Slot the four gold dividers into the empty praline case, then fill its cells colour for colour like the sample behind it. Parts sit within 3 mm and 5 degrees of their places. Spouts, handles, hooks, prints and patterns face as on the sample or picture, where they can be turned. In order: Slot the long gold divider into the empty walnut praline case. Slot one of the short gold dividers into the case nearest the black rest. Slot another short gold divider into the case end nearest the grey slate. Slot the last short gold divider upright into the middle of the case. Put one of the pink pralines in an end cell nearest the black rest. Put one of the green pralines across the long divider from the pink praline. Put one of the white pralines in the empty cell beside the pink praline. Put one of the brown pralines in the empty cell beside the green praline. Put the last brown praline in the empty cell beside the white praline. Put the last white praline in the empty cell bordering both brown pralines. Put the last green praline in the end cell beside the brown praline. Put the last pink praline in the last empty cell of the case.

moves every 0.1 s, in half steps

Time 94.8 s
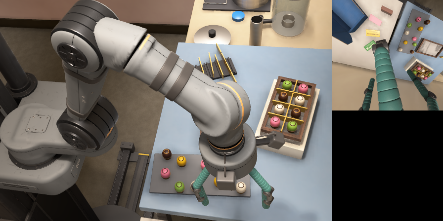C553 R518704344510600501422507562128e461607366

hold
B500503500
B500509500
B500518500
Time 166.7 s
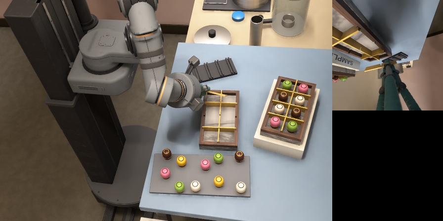C553 R504754455537573557410543504008e468654449

R509498476470488513500
R509498474467488515500
R509496476467488515500
R509496476467488515500
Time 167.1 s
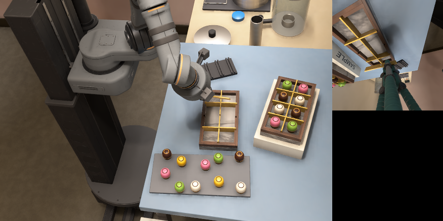C553 R506754450524588541406532486008e472650461

R509496474467486515500
R509496474467486515500
R507498474469488515500
R507496474469488515500
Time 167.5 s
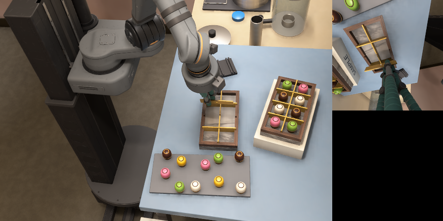C553 R508753443509598518406514470008e474648471

R509496474470488513500
R507504478472490511500
R505516484480492509500
R502520492490496506500
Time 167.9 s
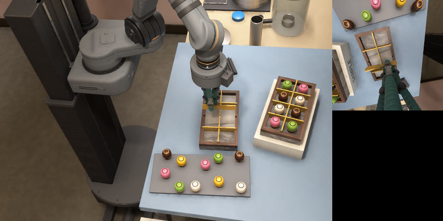C553 R510755439500600501408501462008e476649477

R502520496496498502500
R500514500
R498508502
R500504500
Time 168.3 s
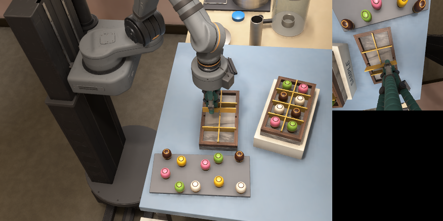C553 R510757439500600500408500461008e478649476

hold
hold
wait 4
R500506500
R500512500
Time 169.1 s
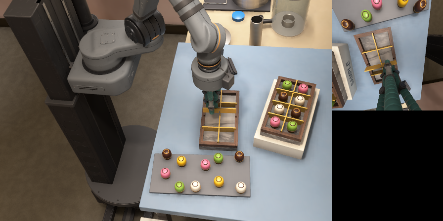C553 R510758439500600500408500461008e478649476

R500516500500500502500
R502516500
R502516502500500502500
R500516502
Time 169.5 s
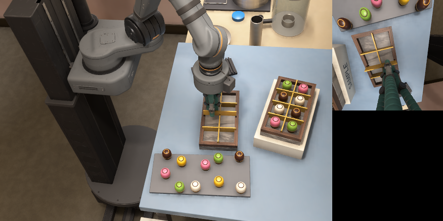C553 R510761439499600500408499461008e480651474

R500516500
R500516500
R500516500
R500514500
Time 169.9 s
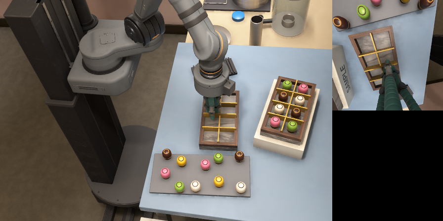C553 R510765439499600500408499461008e482652473

R500508500
hold
hold
R500500500500500500510
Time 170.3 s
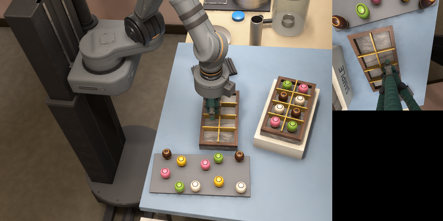C553 R510766439499600500408499461008e482652472

R500500500500500500508
hold
hold
hold
R498500500
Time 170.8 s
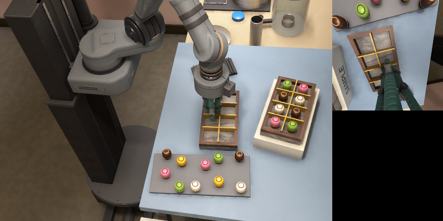C553 R510766439499600500408499461016e482652472

hold
hold
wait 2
R500496502
R500494502
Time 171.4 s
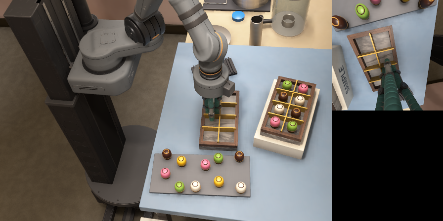C553 R510765439499600500408499461016e482652473

R500490502
R500488500
R500484498
R500476500
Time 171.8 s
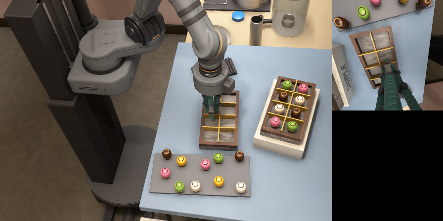C553 R510762439499600500408499461016e480651474

R500466500
R498450494500502496500
R495440484502506492522
R491452466503514484500
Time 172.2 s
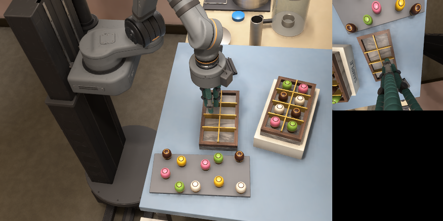C553 R509751437503600500407503464019e475648477

R490476452503522476500
R488492444503524472500
R488498444501524472500
R488500444501524472500
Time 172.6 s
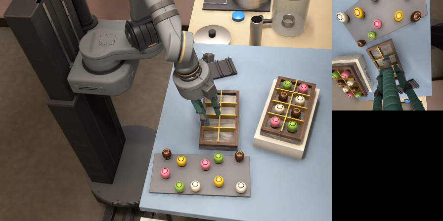C553 R507749425523597500404523481038e469647473

R488498444501524472500
R486498441501524472500
R486498441501524472500
R488498442501524470500
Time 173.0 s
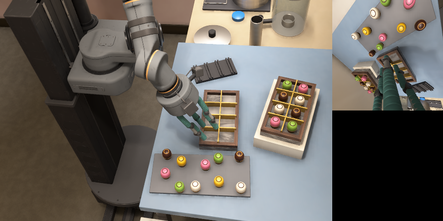C553 R504749413543590495410543499038e465647465

R488498442501524470500
R486500441501524472500
R486502441501524472500
R488516448501522474500
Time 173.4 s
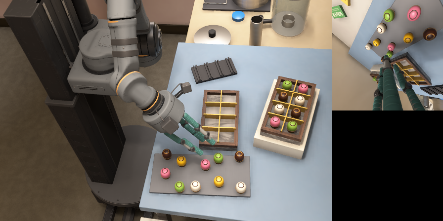C553 R501749400560579487422561514038e460649455

R491532458501518480500e482530451
R495534476500510488500e487526464
R498528494
R500518500
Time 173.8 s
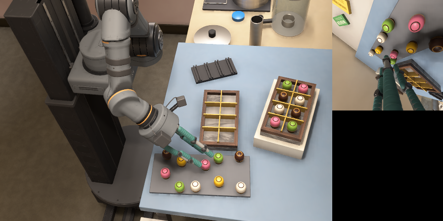C553 R500755396565574483428567519038e456654445

R500510500
R502504502
hold
hold
R500500500
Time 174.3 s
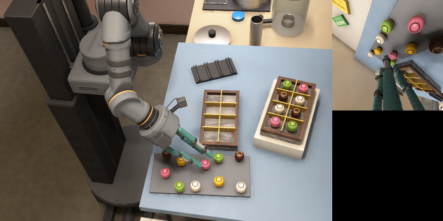C553 R500757396564575483428567519038e457655445

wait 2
R502508500
R506516500
R510522500
R510524498
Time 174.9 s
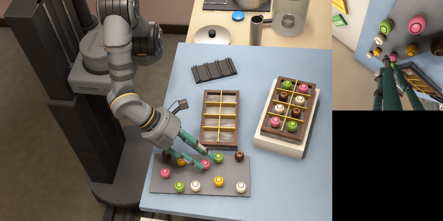C553 R501760396564575483428567519038e457656443

R508522498
R506516498
R502508498500502500500
R500502500
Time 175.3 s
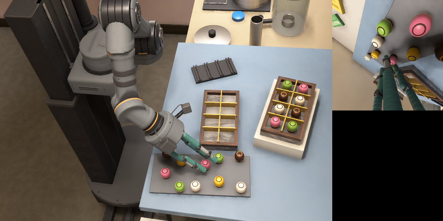C553 R503763396564575483428567519038e458658441

hold
hold
R500500500500500500489
hold
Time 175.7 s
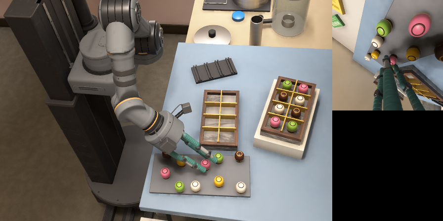C553 R502763396564575483428567520037e458658441

hold
hold
hold
hold
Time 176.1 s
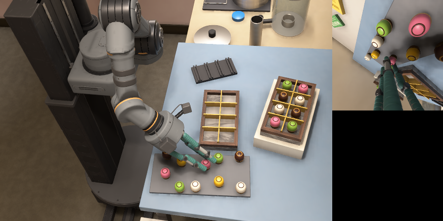C553 R502763396564575483428567520029e458658441

hold
hold
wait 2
R500486500
R500468502
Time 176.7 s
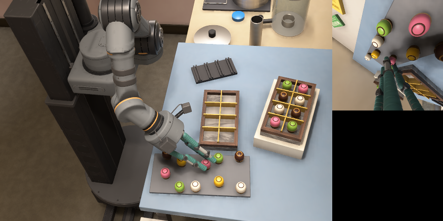C553 R503762396564575483428567520028e458658442

R502448508500498500500
R507436518500494500500
R517450543500482500500
R528474571500472500500
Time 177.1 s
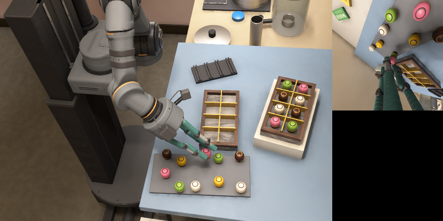C553 R504751400565575486427566515028e459652451

R535492589500466500500
R539498597500462500500
R537500599502460498500
R537500599502460498500
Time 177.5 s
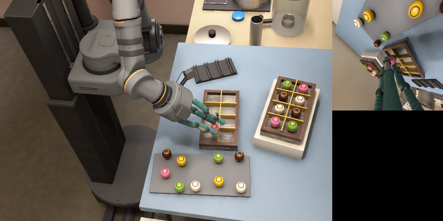C553 R512750420566575504425566495028e462650457

R535500599500462500500
R535500601500462500500
R537500601502462500500
R535502595502462500500
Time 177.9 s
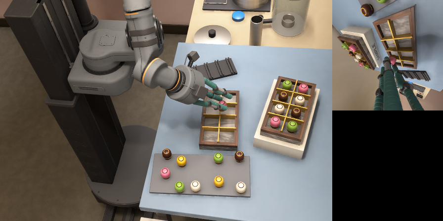C553 R519749442563575522430566475028e466649464

R529506581500468500500
R522510565500474500500
R513516538
R506520514502494500500
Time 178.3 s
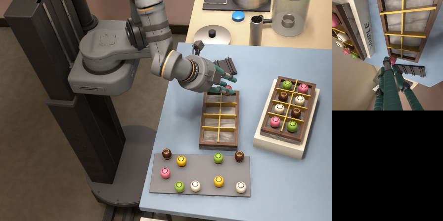C553 R524752456557575533435566462028e470650466

R500514502
hold
hold
hold
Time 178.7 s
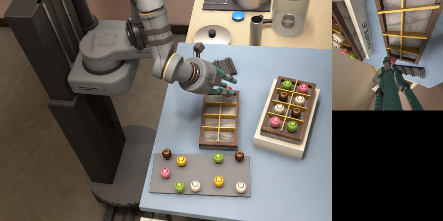C553 R524753456557575534436566462028e471651465

hold
R502508496
R502518494
R502524496
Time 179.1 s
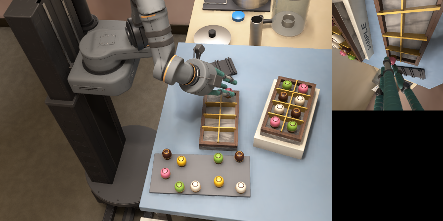C553 R524755456557575534436566462028e471651463

R502526496
R502524500
R500518500
R500508500
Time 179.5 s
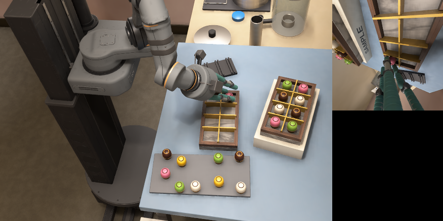C553 R525760455557575535436567462028e473654458

R498502500498500500505
hold
R500500500500500500500
hold
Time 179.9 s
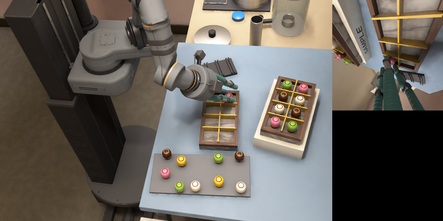C553 R525761455557575534436566462033e473654459

hold
hold
hold
hold
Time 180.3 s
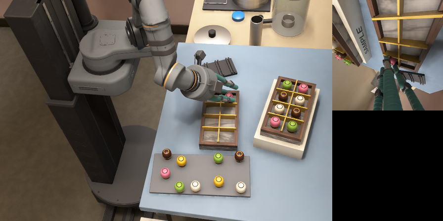C553 R525761455557575534436566462033e473654458

R500486500
R498472498500500500504
R494464486500506500500
R491466468500512500500
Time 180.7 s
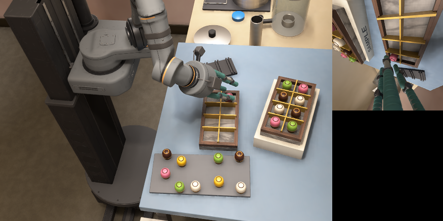C553 R524756454557575533435566463037e471651462

R482480437500522500500
R475494413500532500500
R471500401502538500500
R471500401500538500500
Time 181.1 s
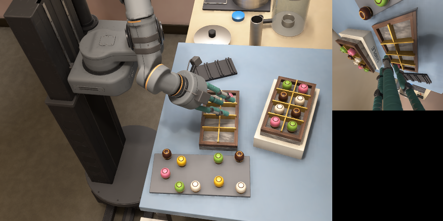C553 R519753435564575518428566480037e466651459

R471500401500538500500
R469500401500538500500
R469500401498538500500
R469502403498536502500
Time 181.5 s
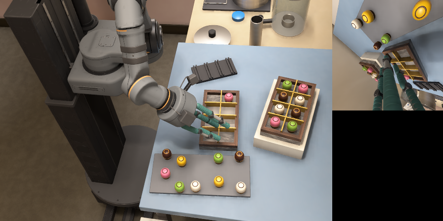C553 R512753414566575500425566501037e462652453

R475506417500532502500
R480510433500526500500
R489516460498516500500
R494520486
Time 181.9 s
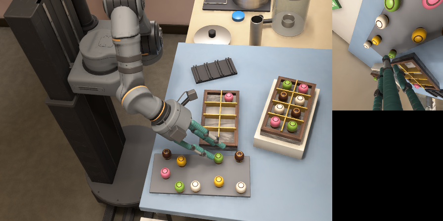C553 R509756401565575490426566513037e461654447

R500514498
hold
hold
hold
hold
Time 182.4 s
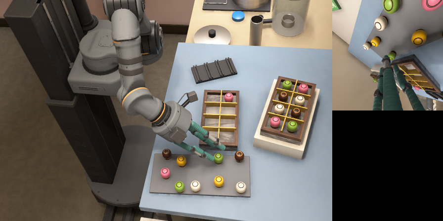C553 R509757401565575489426566513037e461655446

R506506500
R512512498
R516520497
R516524497
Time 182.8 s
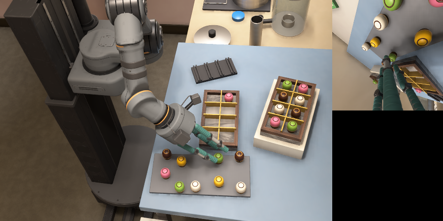C553 R511760401565575490426566513037e462656444

R512520498
R508516498
hold
hold
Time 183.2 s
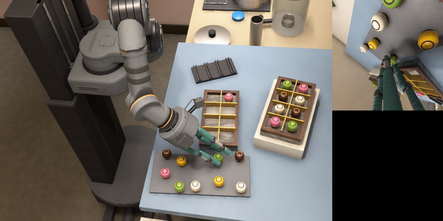C553 R513763401565575489426566512037e463658442

hold
R500500500500500500490
R500500500
hold
hold
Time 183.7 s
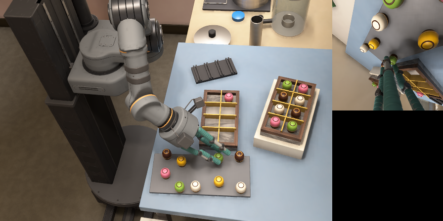C553 R513763401565575489426566512031e463658442

hold
hold
hold
hold
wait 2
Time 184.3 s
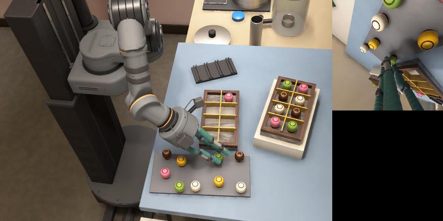C553 R513763401565575489426566512029e463658442

R500488500
R500474502
R500452506
R500438512500496500500
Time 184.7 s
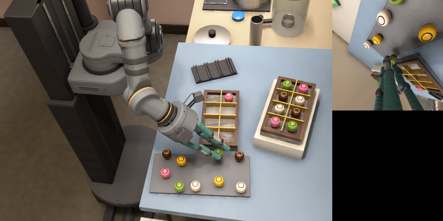C553 R513756401565575489426566512028e463655446

R501448534500488500500
R502468558500478500500
R503486580500470500500
R503496594502466500500
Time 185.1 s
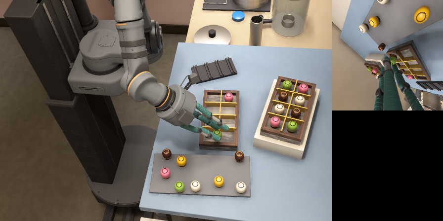C553 R513749412565576498424566502028e462651455

R501500600502464500500
R501500600500464500500
R501502598500464498500
R503502598502464500500
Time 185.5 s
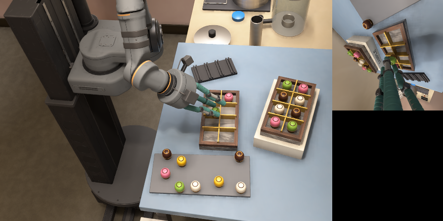C553 R513749436564575516427566480028e463649462

R501502596502464500500e511504536
R501502594502466500500
R499508582500470500500
R500512558500478500500
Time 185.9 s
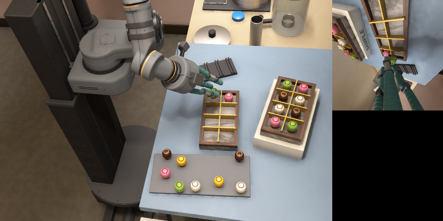C553 R513750454558575530434566464028e465649469

R499518530502488500500
R500520514502494500500
hold
R500504500
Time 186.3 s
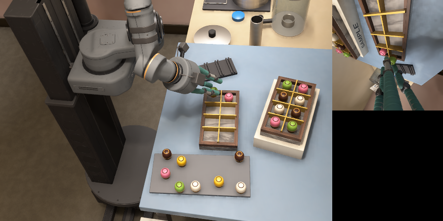C553 R513753457557575533435566462028e465650467

hold
hold
hold
R500508498e502508502
R500518500e502512496
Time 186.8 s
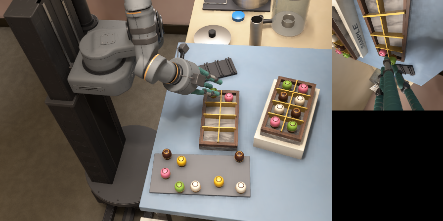C553 R513755457557575534435566462028e466650467

R502524502e504512490
R502526498e505514484
R500524498
R498518500
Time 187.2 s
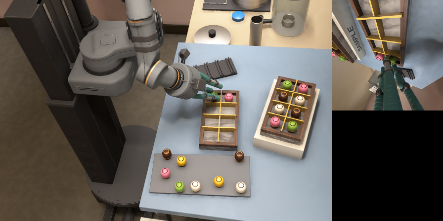C553 R513759457557575534435566462028e466654464

hold
R500502500500500502504
hold
hold
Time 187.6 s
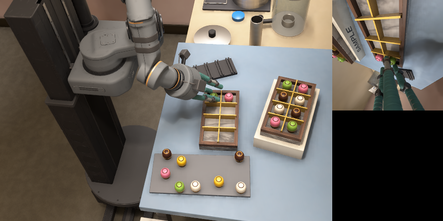C553 R513760457556575534435566462033e466654463

hold
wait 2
R500486500
R500474498
R502466486500504498500
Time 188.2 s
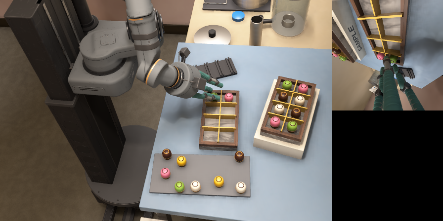C553 R513758457556576533435566462032e466653465

R505468468500510498505
R508480436500518498500
R511494410500524498500
R512500396500528498500
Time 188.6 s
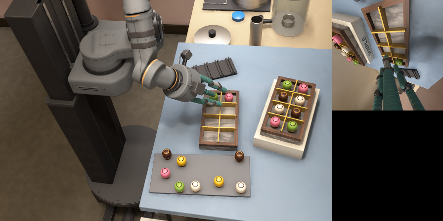C553 R515753444561575526431566470037e465652463

R514500392500530498500
R514498390500532496500
R514498388500532496500
R512500386498532496500
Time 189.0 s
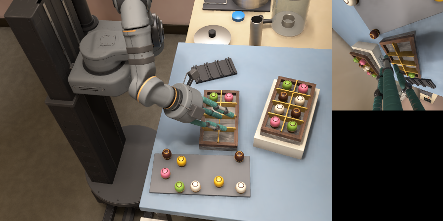C553 R517753421566574513428568487038e465656453

R512500388498532498500
R512498390498532498500
R512498388498532498500
R514500390498532496500
